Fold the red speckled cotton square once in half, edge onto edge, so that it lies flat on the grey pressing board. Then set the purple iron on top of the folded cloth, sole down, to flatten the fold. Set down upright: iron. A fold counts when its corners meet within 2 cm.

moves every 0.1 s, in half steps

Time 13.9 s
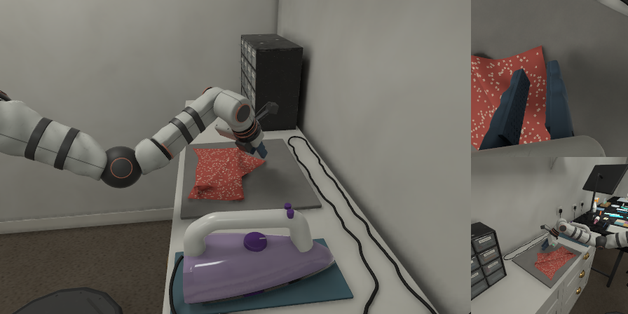C529 R516600434536580548578502438027e437578381

R501500508500500500497
R507504521498500501500
R513512531496500502500
R514518538495500504500
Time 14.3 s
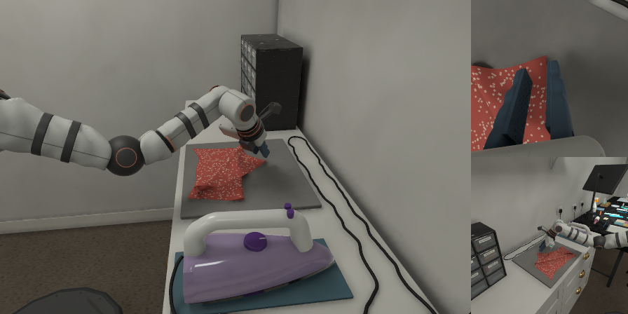C529 R519602439535581547578502438024e437574388

R509524531
R504526520496498502500
R503524507
R498518501
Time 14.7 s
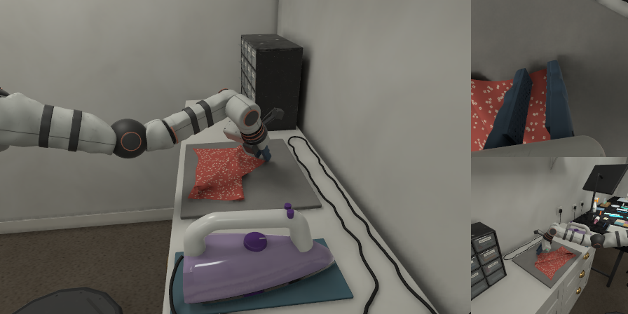C529 R520608443533583545579502439024e438568396

R497514499
R496512500
R493506503
R487504505500500500495
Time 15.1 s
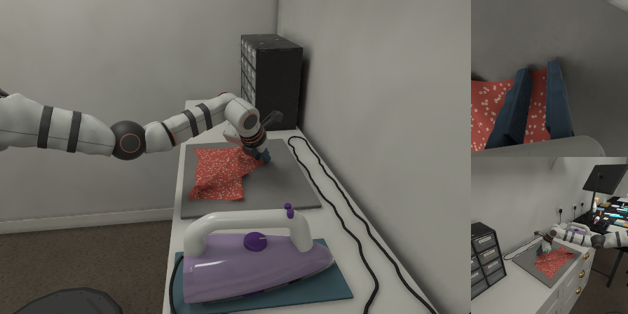C529 R520610444533583545579502439023e437569396

R484504509
R484504509498500501489
R486504508
R488504507500500500496
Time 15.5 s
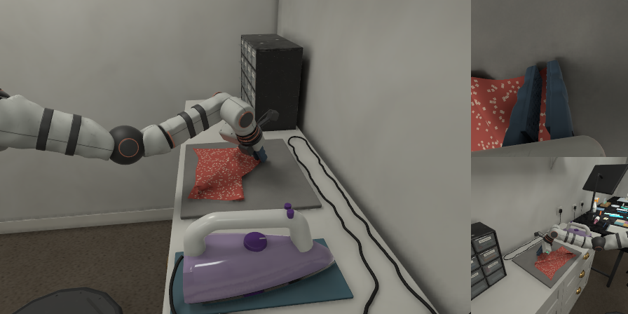C529 R517610446533583545579502439008e436572396

R486504508
R486504508
hold
R493506503
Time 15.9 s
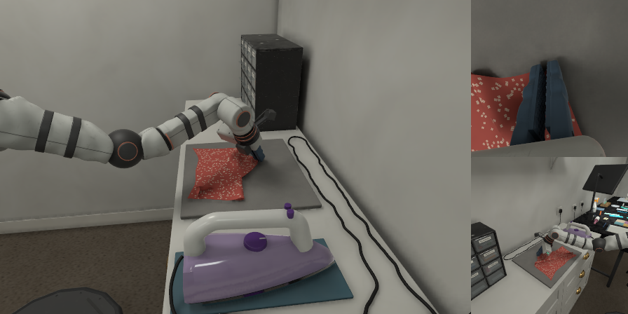C529 R516609446534582546579501439006e435574395

hold
R494506502499500503494
hold
hold
hold
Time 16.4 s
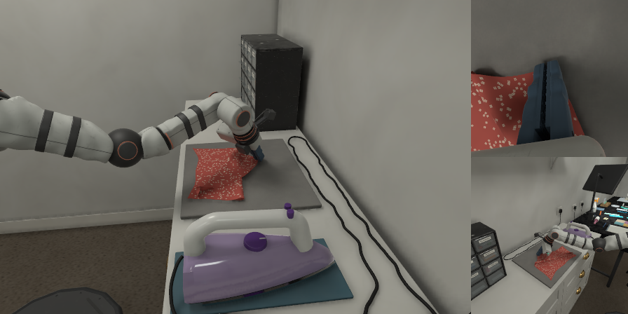C529 R515609447533583546579502439001e435574396

hold
hold
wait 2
R496494495
R492480490497498499500
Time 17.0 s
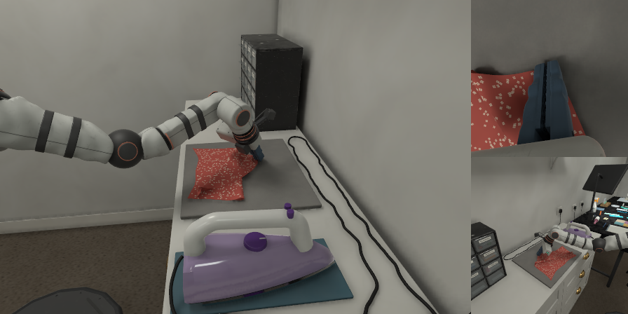C529 R515609446533583545579502439001e435574395

R482454488498492494500
R466434486496484491500
R446430490494476490500
R434436497490470487500
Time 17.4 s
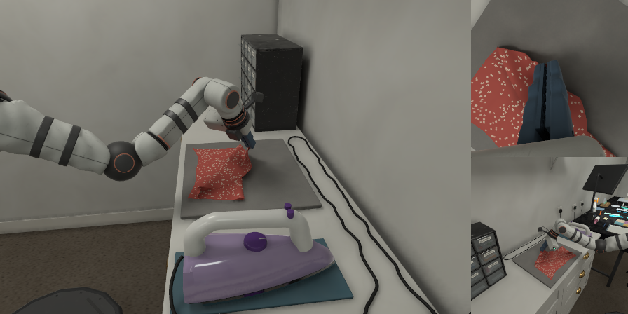C529 R506595444533582547587493451001e434579389

R429450506489468485500
R427462511490468487500
R426474516490468487500
R426484520489466485500
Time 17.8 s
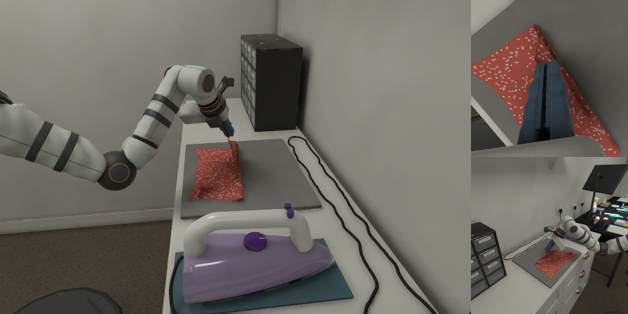C529 R491588447531582548594479474001e431584388

R426492525489466485500
R425502529489468485500
R426512531489468485500
R428520535489466485500
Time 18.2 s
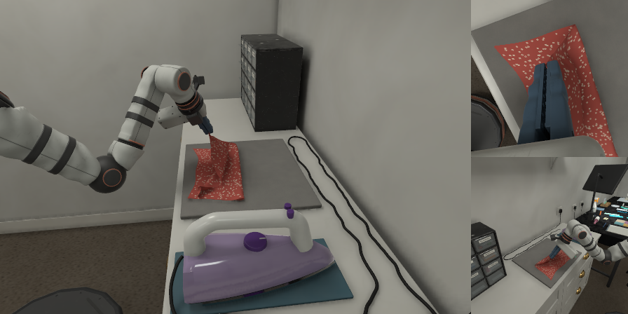C529 R476589453529582549594466499001e422590394

R429532538489466485500
R431546542490470487500
R443554541491474489500
R457554537492480490500
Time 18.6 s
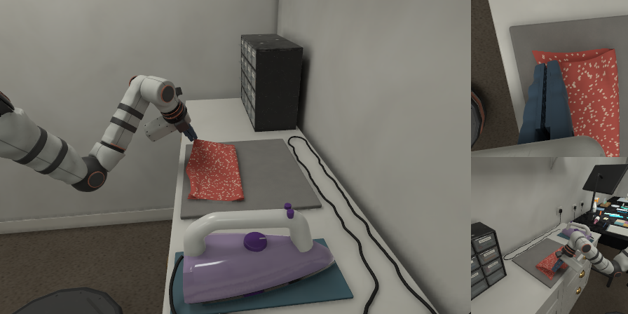C529 R463600462527583549588458522001e406595403

R474544526496490495500
R486528514
R494512507
R496504502
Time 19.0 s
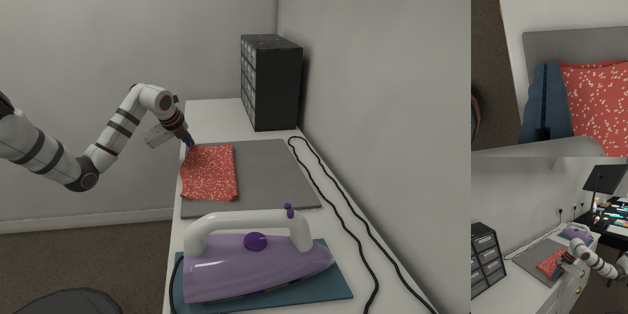C529 R460605465527583549587457525001e400597404

hold
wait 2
R496502500
R491506499500498500512
hold
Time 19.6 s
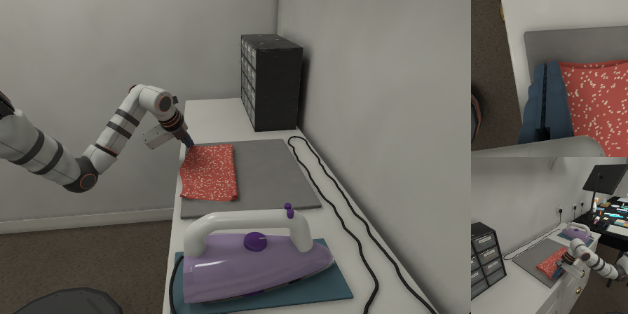C529 R459606465526583549587457525001e399597404

hold
R498498501
R498496501
R496486495
